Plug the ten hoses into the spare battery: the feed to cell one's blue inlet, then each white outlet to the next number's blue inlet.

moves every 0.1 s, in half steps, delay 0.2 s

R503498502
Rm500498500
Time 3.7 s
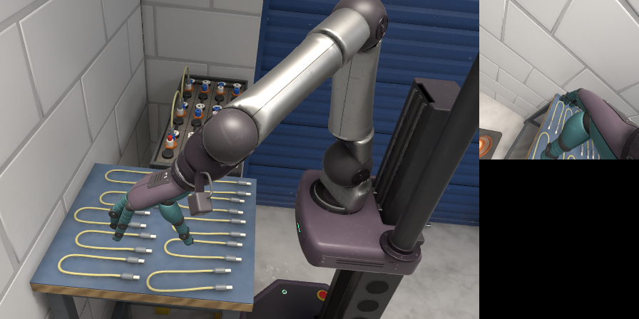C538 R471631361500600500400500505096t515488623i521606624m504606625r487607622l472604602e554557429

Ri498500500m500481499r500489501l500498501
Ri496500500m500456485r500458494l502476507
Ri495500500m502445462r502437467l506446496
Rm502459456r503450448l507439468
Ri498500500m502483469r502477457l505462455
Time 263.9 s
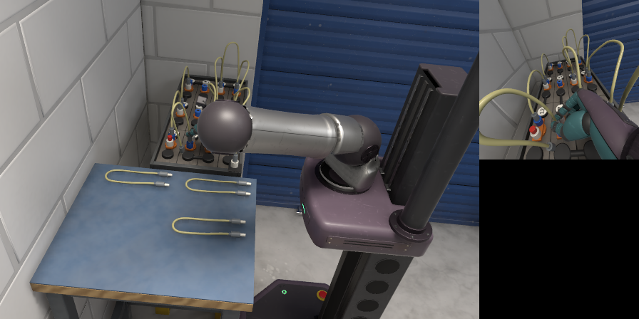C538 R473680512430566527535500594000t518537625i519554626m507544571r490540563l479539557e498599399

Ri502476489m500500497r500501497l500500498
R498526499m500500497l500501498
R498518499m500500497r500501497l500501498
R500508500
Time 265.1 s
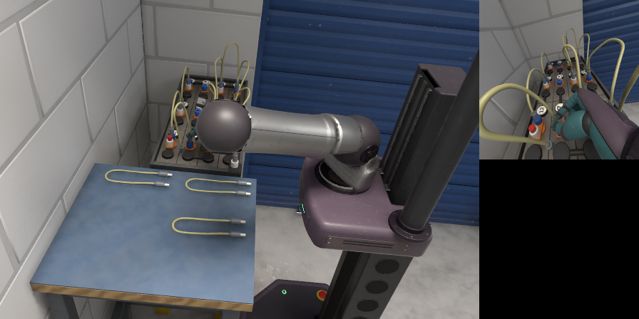C538 R473681512431567526535500594000t518539624i516555627m507545564r490542556l478541551e498599400

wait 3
R511494498498502499500t500517493i504479491l500500501
R519492492495504496500t498506497i501491496m500499504r500499502l500500503
R525488487492508494500t498494500i500504499m500499505r500498507l501498507
R529486482489512492500t498490500i499509499m500499509r500499505l501498504
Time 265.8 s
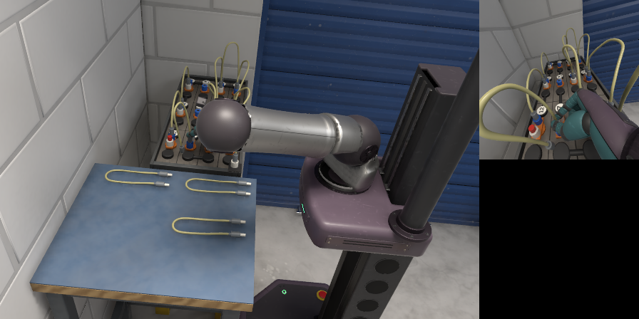C538 R473681512431567526535500594000t517539624i516555626m507545564r490542556l478541551e498598400

R525486477484518488500t499490500i499511499l500499502
R516490472479522484500t500494501i499507500m499500505r500500502l500500502
R503494470474530481500
R493498467473536477500r500500502
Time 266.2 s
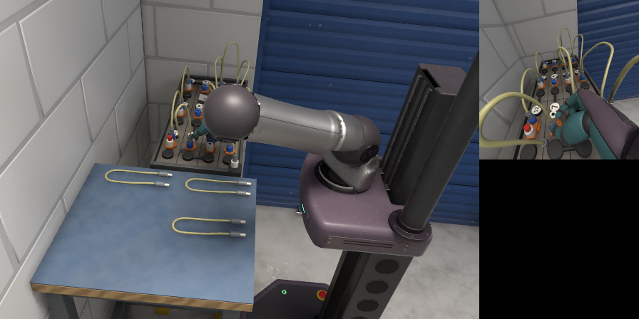C538 R477679510434570526539502592005t515532624i516561625m507543571r490540562l479539556e501590400

R484502465474544475500r500500502l500500502
R474508465475548473500r500500502e513462535
R468514466479552474500l501500501e493492530
R465520471485554476500e475518526
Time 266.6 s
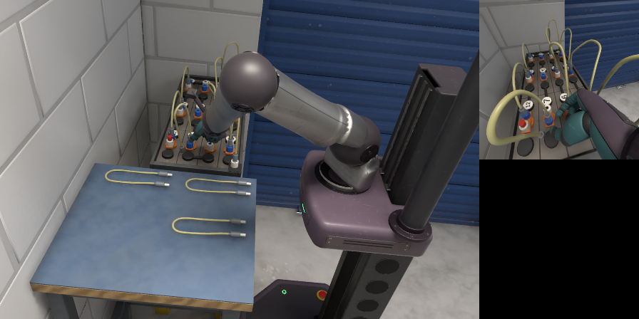C538 R477679505447581527556509582011t515528625i515565625m506543574r490540564l478539559e507577404

R467524475493554477500
R469526481498552476500
R474526488503546477500
R476524495506542479500
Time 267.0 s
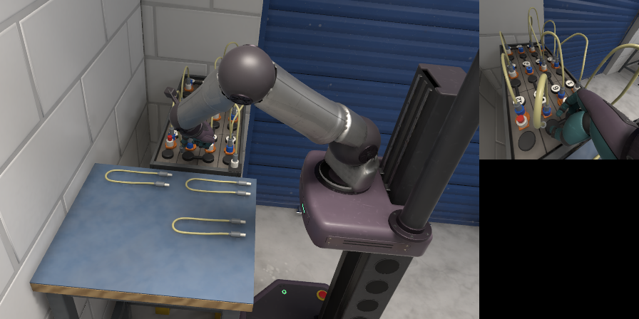C538 R473682500466589531577507563011t515528625i515565625m506543574r490540566l479539560e505578408

R480524503508536483500
R483522510508532486500
R486520519508526489500
R486516525509522492500
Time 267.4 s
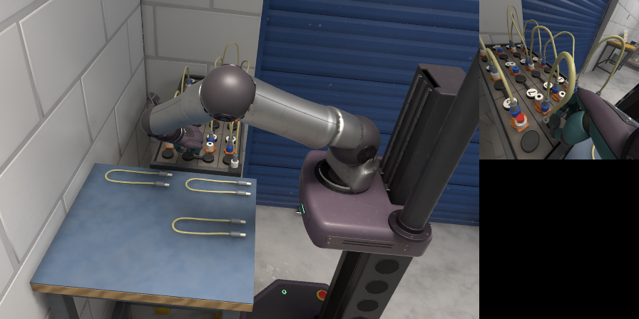C538 R469686499485591539590497543011t515528625i515565625m506543574r490540566l479539560e498588410

R491514526509516494500
R493510522507512498500
R498506516
hold
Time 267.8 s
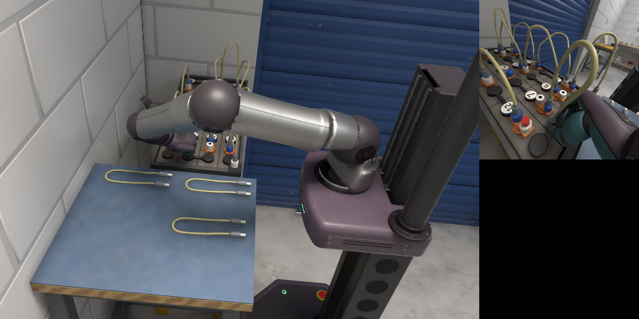C538 R467689502495589545594490531011t515528625i515565625m506543574r490540566l479539560e493597414

hold
hold
hold
R502502501502502501500t500506499i500496500
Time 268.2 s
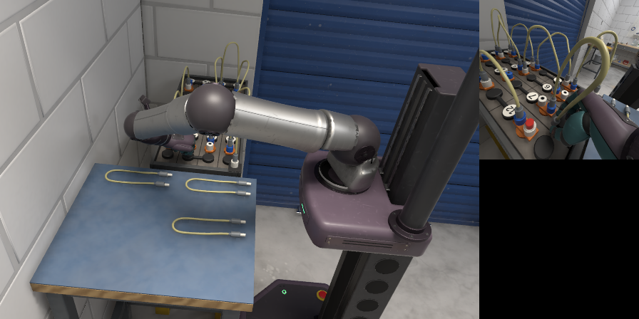C538 R466690504497589546595489528011t515528625i515565625m506543574r490540566l479539560e492600415

R502502501505504504500
Rt500506500i501496500
Ri501495500
Rt500499500i500499500
R502500501t500505498i500494498m500500499l500500499
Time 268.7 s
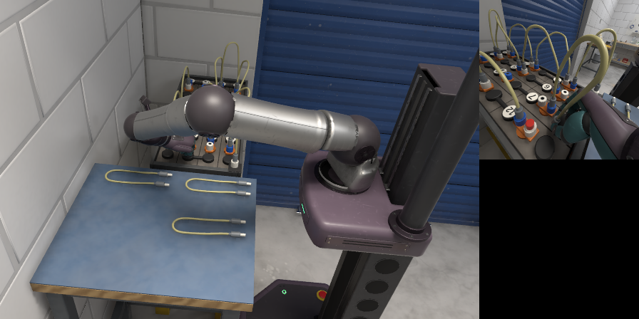C538 R466690504496588548596490526004t515533624i515562625m506543574r490540566l479539560e492601415

Rt501512496i501489496m500500497r500500497l500500497
Rt501515495i502486495
Rm500500497r500500497
Rt501515495i502486495m500500497r500500497l501500498
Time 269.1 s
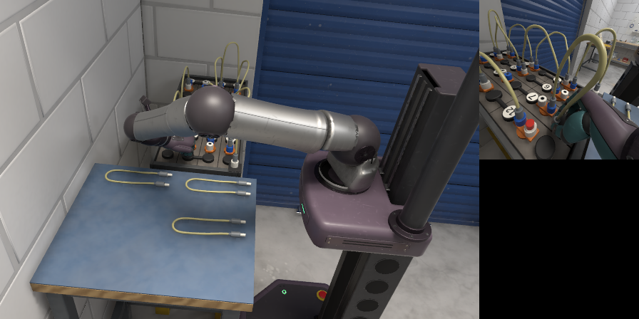C538 R466690504496587548596490526002t515534624i516560625m506544572r490540564l479539558e492601415

Rm500500497l501501498
Rm500500497r500500497l501501498
R502496501t502516494i503485494m500500497r500500497l500500498
R503486500t502518494i503483494m500500497l500500498
R507474500497500500500m500500497r500501497l500500498
R517462498494500501500m500500497l500501498
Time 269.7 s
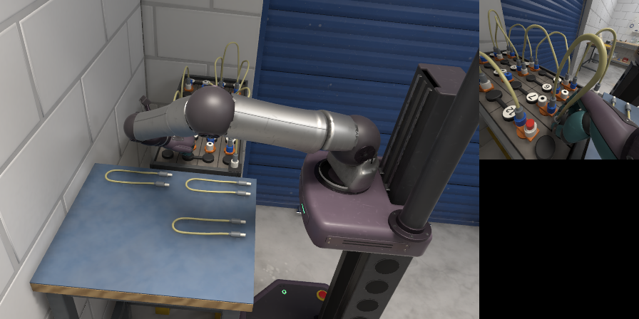C538 R466690504496587548596490526002t515535624i516559625m506544568r491540559l479540554e492601415

R528454499490500500500m500500497
R542452501487500500500m500501498r499501499
R555454507483500500500i503482493l500501499
R570460518480500500500
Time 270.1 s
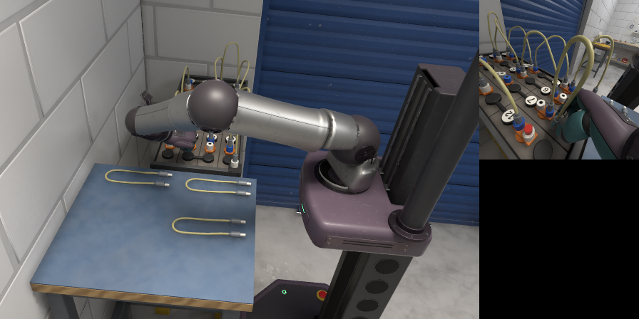C538 R467686504496588547596490526001t515535624i516560625m506544564r491541557l479541552e493596415

R581466529477500500500r500502499
R583476536478498503500
R577486538481498506500
R560496533485496506500
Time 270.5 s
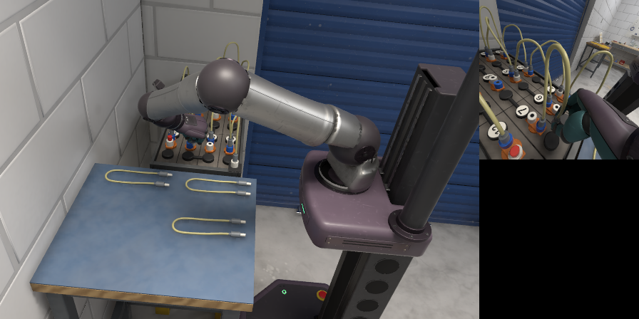C538 R477679505496592538596493527002t515535624i516560625m506545563r490542556l478542551e497586417

R545502527490496507500
hold
R514502508
hold
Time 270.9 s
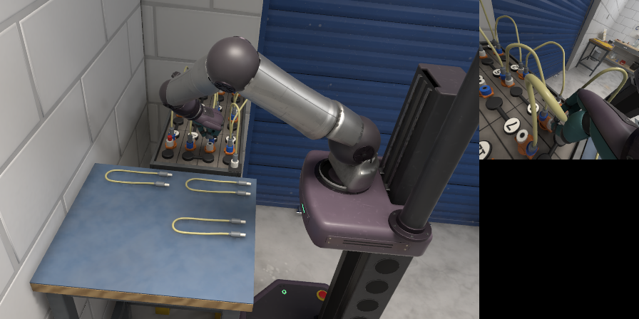C538 R487678510493595529596498529002t515535624i516559625m506545563r490543555l478542551e500578423

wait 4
R502500501
hold
Rt503518493
hold
hold
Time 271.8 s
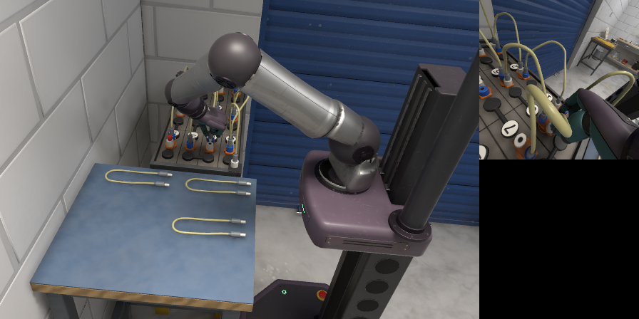C538 R488678511491596528595500530002t515535624i516559625m506545563r490543555l478542551e501577424

R501504498501500498500
R501508498
R501512498501500496500
R501512498
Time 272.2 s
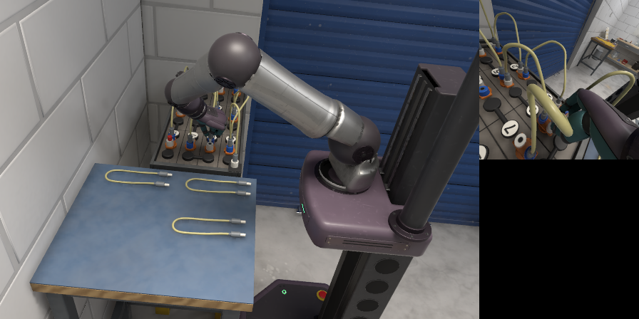C538 R488679511491596528595500530002t516535624i516560625m506545563r490543555l478542551e501578424

R502510501t503517494i503483494
R502510501
R502508501t501518494i502482493
hold
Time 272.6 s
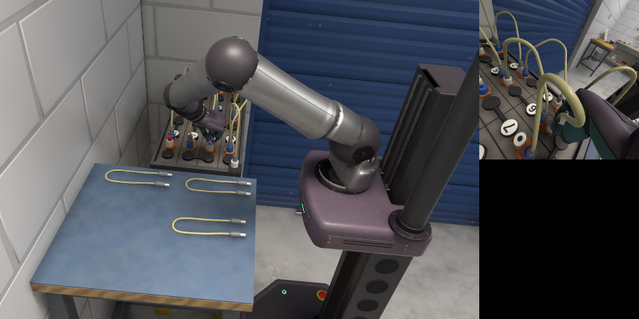C538 R488680511493596528595498530002t516535624i517560625m506545563r490543555l478542551e499580423

hold
hold
R503506500
R503510500
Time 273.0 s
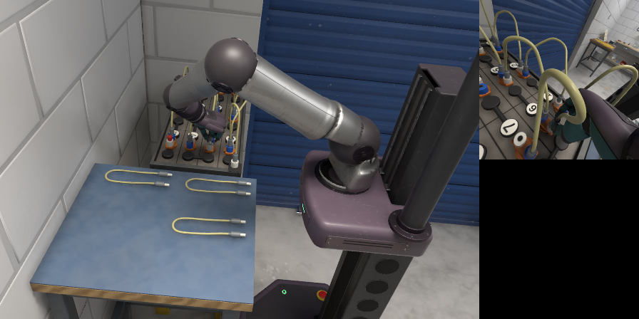C538 R488681511493596529595498530002t515535624i516559625m506545563r490543555l478542551e499580423

R503514500
R502518501
R502522501
R500524500
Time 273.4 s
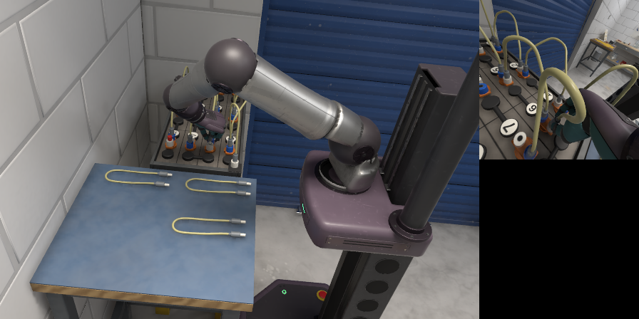C538 R488681511493596529595498530002t515535624i516559625m506545563r490543555l478542551e499580423

R499524502
R500516503
hold
hold
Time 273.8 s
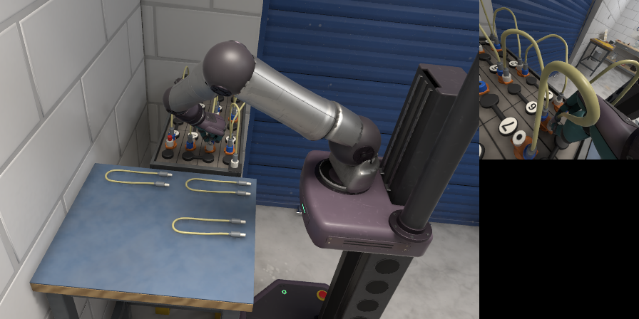C538 R488683511494596529595497530001t514536624i516558625m506545563r490543555l478542551e498582423

R500506503
R500498503
R502490501
R502486501
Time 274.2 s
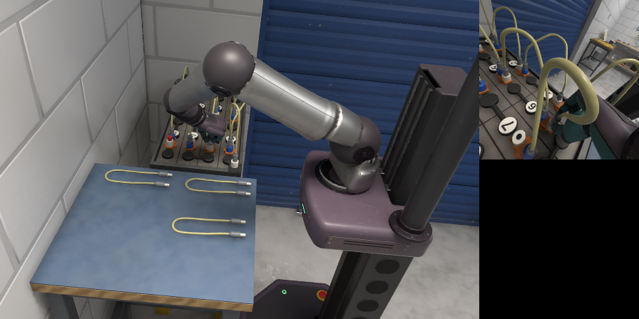C538 R488683510494596529595497530001t514536624i516558625m506545563r490543555l478542551e498582423

hold
R503488500t502513496i502488496
R503494500t501508498i501493498
hold
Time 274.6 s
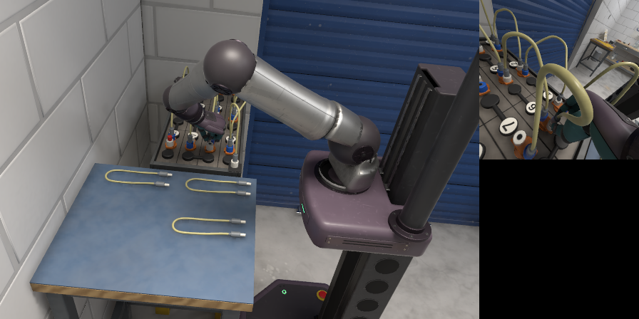C538 R488682511493596528595498530001t514535624i516558625m506545563r490543555l478542551e499581423

Ri501492498
hold
Rt502511497i502490497
R503498500t502512496i502489496
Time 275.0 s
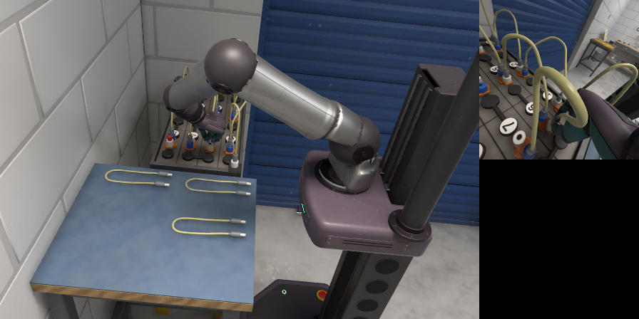C538 R488681510493596528595498530002t514535625i516559625m506545563r490543555l478542551e499580423

R503496500t502513496i502488496
R504498498
R503502500501500498500
R502506501
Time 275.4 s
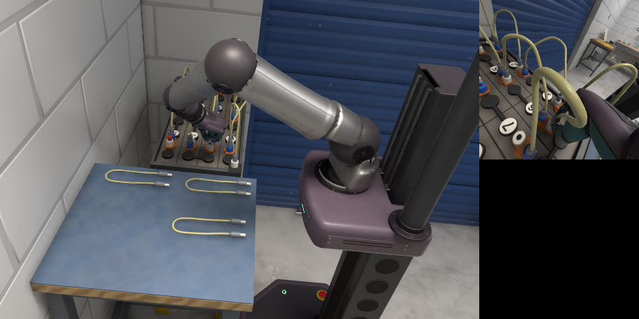C538 R488681510493596528595498530002t514535624i516558625m506545563r490543555l478542551e499580423

hold
hold
hold
hold
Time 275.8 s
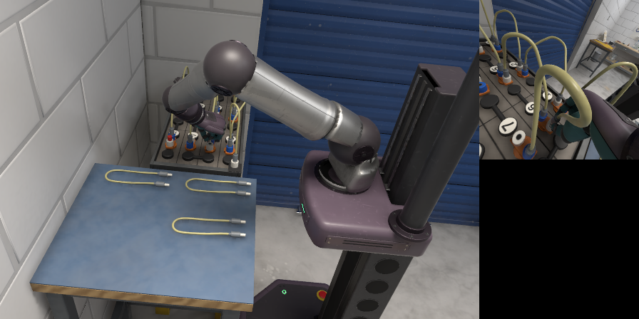C538 R488682510494596529595497530002t514535624i516558625m506545563r490543555l478542551e499581423

R502502501t502514496i502487496
R502506501t502514495
R502508501e497502510
R502510501t503515495i502486495e497502510
R502510501e497504510
R502512501499500502500e496508505
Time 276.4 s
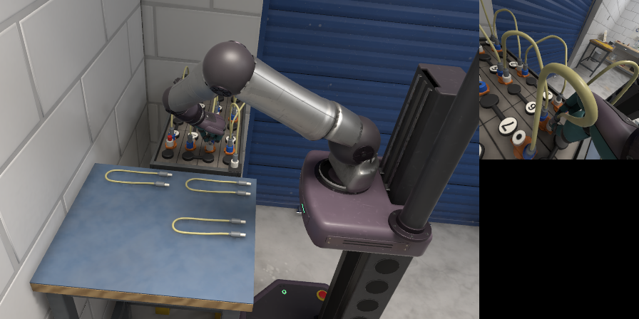C538 R488683510494596529595497530002t514535624i516558626m506545563r490543555l478542551e498581423

R500514503t503518494i502483494e495510504
R500514503t503521493i503480492e493510502
R502514501t504523491i504478490e493510502
Rt505526490i505475489e495508504
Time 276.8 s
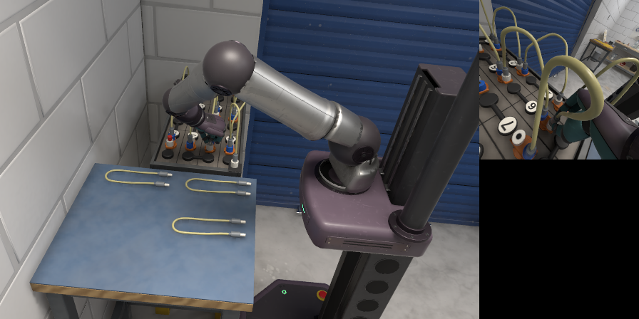C538 R488684510494596529595497530001t513535624i516558625m506545563r490543555l478542551e498582424

Rt505529488i505473487
Rt506530487i504472486
hold
R500510503
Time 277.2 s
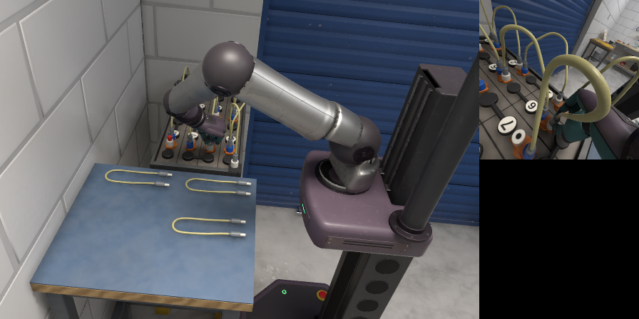C538 R488684510494596529595497530001t513536624i516557625m506545563r490543555l478542551e498582424

hold
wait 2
R500500503t506527489i504475488
R502494501t503512496i502488496
R499482502500500503500t500499500i500501500
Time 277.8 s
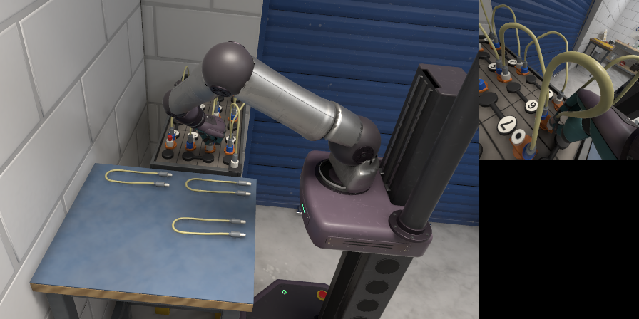C538 R488685510494596529595497530000t512536624i516557625m506545563r490543555l478542551e498582424

R498472503499500504500t500497500i499502500
R496462505t500496500i499504500
R498462503499500504500t502494500i499504499m500500502r500499502l500499501
R498474503t502496500i499504499m500498506r500498506l501498505
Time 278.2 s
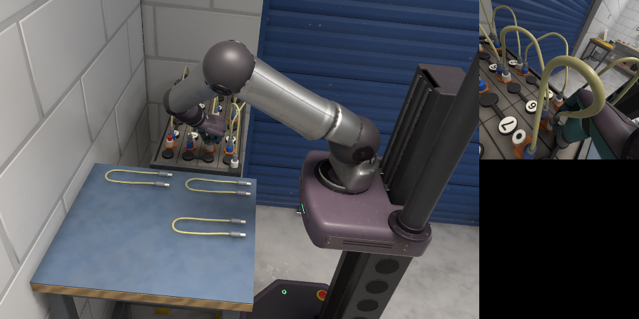C538 R488683510493596529595498530003t512534624i516560626m506545563r490543555l478542551e499581424

Rt502498500i499501500m500499504r500498504l500499504
R502494501m500499507r500497504l501498504
Rt501500500r500498504l501498503
Rm500500505l501499503
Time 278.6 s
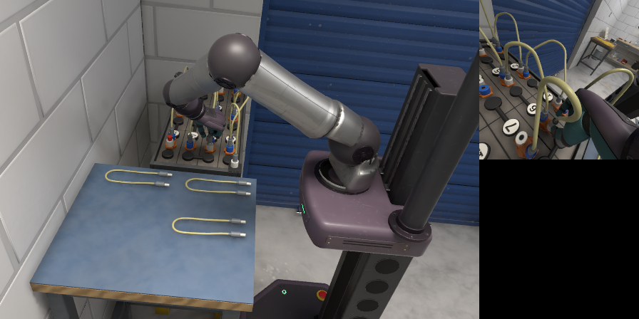C538 R487679511492596528596500530010t513529624i515564625m506544567r490542559l479540554e501578424

hold
Rt501504500i501495500m500500502r500501503l500501502
R504498501
R506498502t500504500i500494500
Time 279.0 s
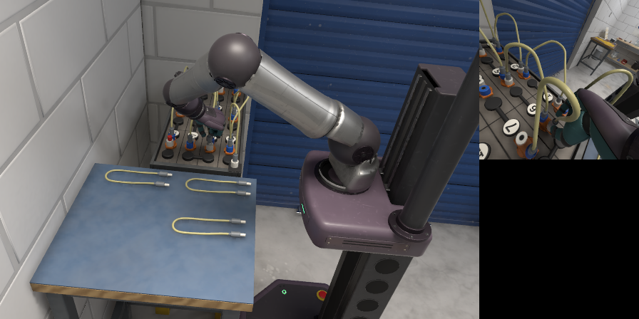C538 R487678511492596528596500530009t514529624i515564626m506543573r490539564l479539558e501578424

Rt500504500i500494500
Ri500494500
Rt500504500i501494499
Rt500504500i501495499
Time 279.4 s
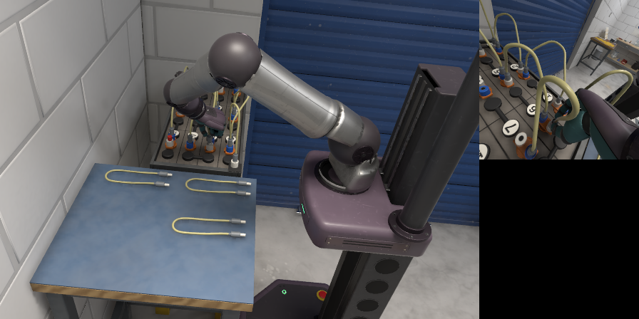C538 R488678511492596528596500530001t515534624i516557626m506543574r490540566l479539559e501577424

R502504501t500505500i500499500
R502510501t500504498i501494498
R502518501t501512496i502485495m500500498r500500498l500500498
R503524500t502519492i504478491m500500497r500500497
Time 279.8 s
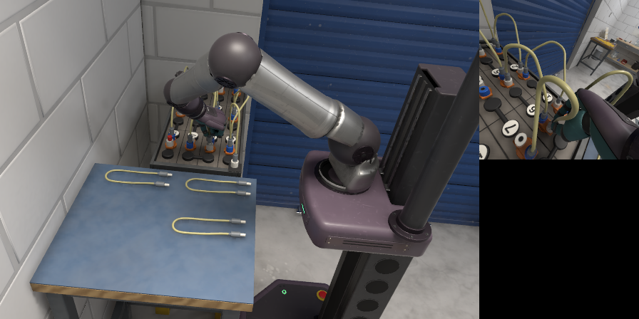C538 R488678511492596528596500530000t515536625i516555626m506543574r490540566l479539559e501577424

R501530498t502522492i504477490m500500497l501500497
R501536498m500500497r500500497
R500540497497500500500m500500497r500500497l501501498
R500542497m500500497l500500498
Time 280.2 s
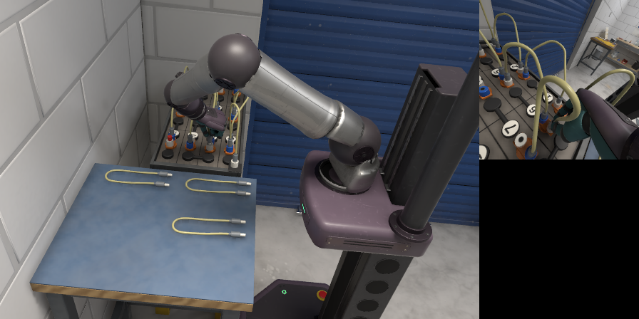C538 R488679511492595529596499530000t516536624i517553626m506543571r490540564l479539557e500578424

R498542496m500500497r500500497l500500498
R498538496
R497524500m500500497r500500497l500501498
R497510500
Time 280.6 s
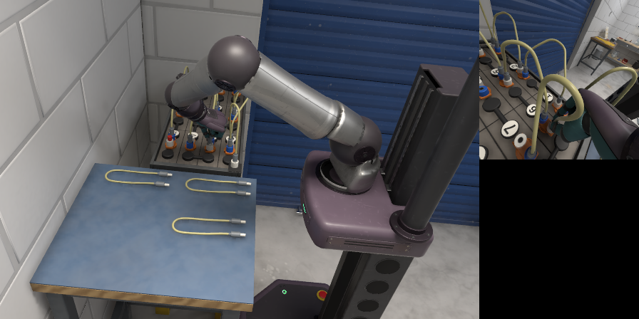C538 R488681511491595529596500529000t516536624i518553626m506543567r491540561l479540555e500579424

R499502502
R499498502m500501498r499501499l500501498
R499498502
R499498502
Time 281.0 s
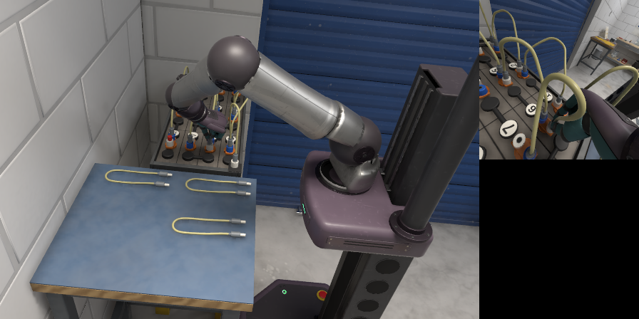C538 R489681511492595529596500529000t516536624i518553626m506543565r491540558l479541553e500579424

Rm500501499r500501499
R499500502
Rr500501499
Rr500502499
R500498500t501521492i503478490r500501500
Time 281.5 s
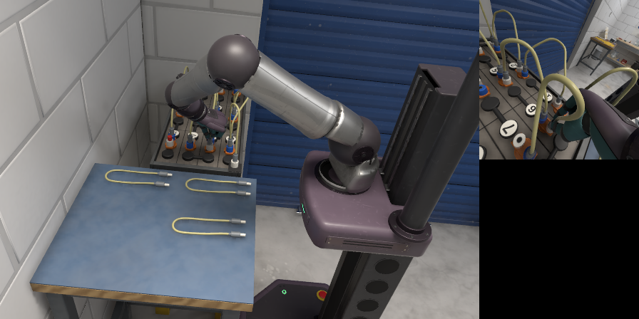C538 R489680511492596528596500529000t516537624i517554626m506545562r490542556l478542551e500579424

R501488496t501514495i502485494m500499503r500500502l500499501
R501474488498498499500t499502498i499500498m500498507r500498506l501498506
R501460478497496498500t499493500i498510499m500500508l501498505
R502450471493492492500t499491500i498512499m500501507r500499507l500499503
R499452462488486489500t500491501i499511500m500500502l500500502
R491464458483480482500t500496500i499505500m500500502r500499503l500500502
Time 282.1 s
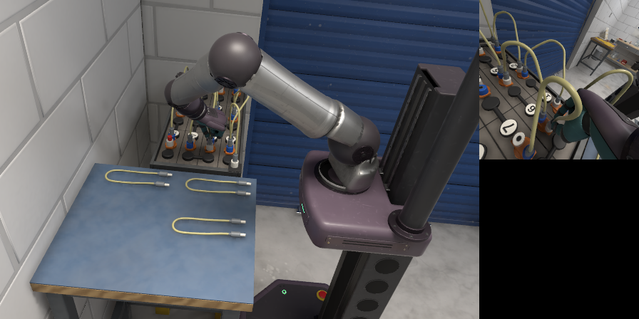C538 R488678510492596527595499530000t515536624i516557625m506543569r490541561l479539555e501577423

R481480456478474476500i499501500m500500502r500500502
R472496454473468469500r500500501l500500502
R465514451468462463500i500499500m500500501
R460530450464456458500m500499501
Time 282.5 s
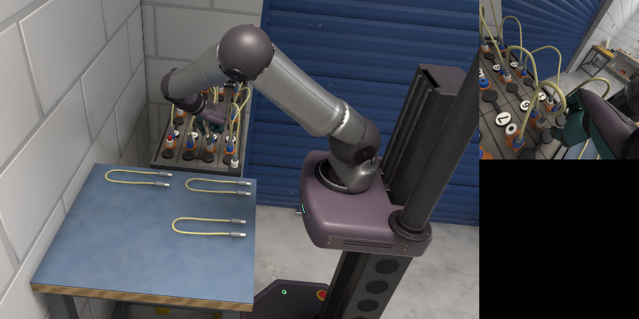C538 R488672504497598520592495539012t515528624i515566625m506544573r490540566l479539558e505572421

R454540445461452455500
R450542440461450455500
R448540433461450455500
R447536425463448457500
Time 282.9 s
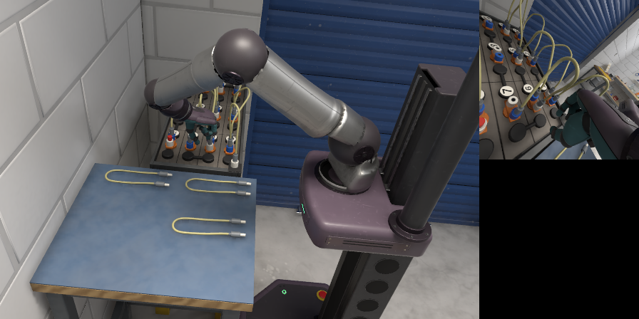C538 R482675495515599504579485559012t515528624i515566625m507543574r490540566l478539559e502575422

R443530419463448457500
R439526419465446456500
R436524426465446456500
R433522436467446457500
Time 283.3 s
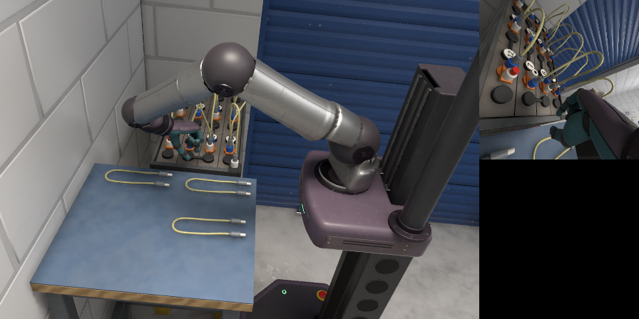C538 R475680484539592492557483581011t515528624i515566625m507543574r490540566l478539559e498582422

R433524449468450463500
R434524458471454468500
R440528467477460477500
R446530472482468484500
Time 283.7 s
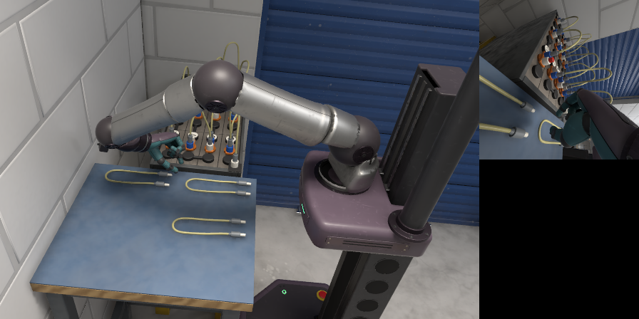C538 R465683473561579491528489595011t515528624i515566625m507543574r490540566l478539559e494591421

R457528477487478490500
R466526482491484496500
hold
hold
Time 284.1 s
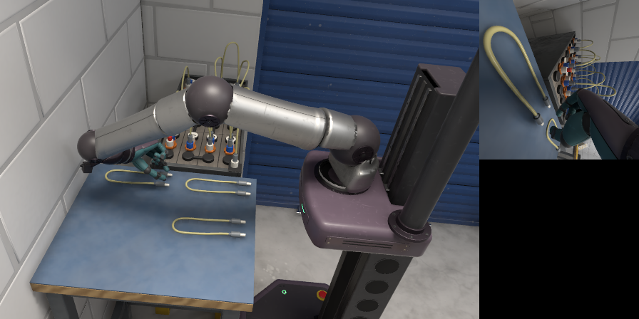C538 R457687468571571495509498600011t515528624i515566625m507543574r490540566l478539559e490600422

hold
R500500500
hold
hold
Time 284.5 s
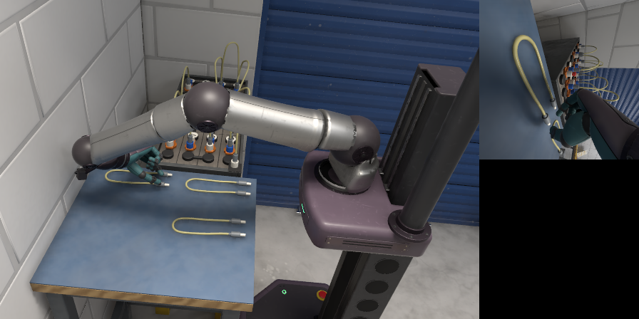C538 R454689467571570497505500600011t515528624i515566625m507543574r490540566l478539559e490602422

R502508501
R503514502
R503522502499500502500
R502524501
R502524501499498502500
R502522501
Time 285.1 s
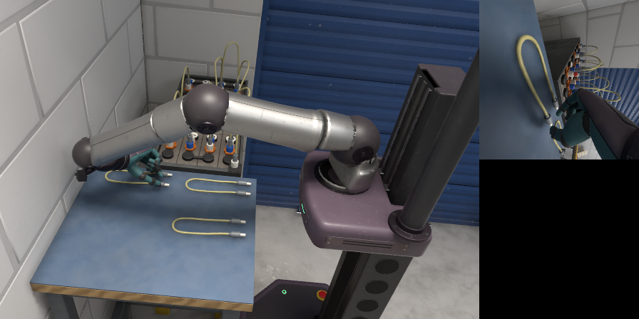C538 R454691467571570497505500600011t515528624i515566625m507543574r490540566l478539559e489603422

hold
R502508501
hold
hold
